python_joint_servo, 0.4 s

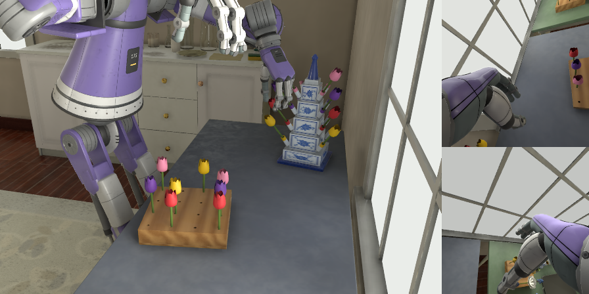R joints 105 64 -53 84 -115 92 -154, 538 -430 526, 0 0 -100, 97 -26 0, 96, tips 15 -12 123, 21 106 124, 4 106 125, -13 107 122. L joints 76 33 -62 113 50 -89 36, 458 52 290, -12 14 -98, -85 49 17, 37, tips 15 -21 125, 24 -73 126, 7 -73 125, -10 -40 66. Torso joints 496. Base. Camera 836 -944 622, -43 81 -40, 88 47 1
right.servo_j([1.828, 1.113, -0.920, 1.461, -2.005, 1.610, -2.683])
right.gripper.move(0.096)
right.move_thumb(0.015, -0.012, 0.123)
right.move_index(0.021, 0.106, 0.124)
right.move_middle(0.004, 0.106, 0.125)
right.move_ring(-0.013, 0.107, 0.122)
left.servo_j([1.333, 0.576, -1.080, 1.980, 0.875, -1.557, 0.634])
left.gripper.move(0.037)
left.move_thumb(0.015, -0.021, 0.125)
left.move_index(0.024, -0.073, 0.126)
left.move_middle(0.007, -0.073, 0.125)
left.move_ring(-0.010, -0.040, 0.066)
torso.move(0.496)
base.move(0.000, 0.000, 0.000)

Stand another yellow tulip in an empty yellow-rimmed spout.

right.servo_j([1.831, 1.113, -0.918, 1.461, -2.005, 1.613, -2.684])
left.servo_j([1.238, 0.421, -1.214, 2.088, 0.596, -1.558, 0.866])
left.move_thumb(0.015, -0.020, 0.125)
torso.move(0.495)
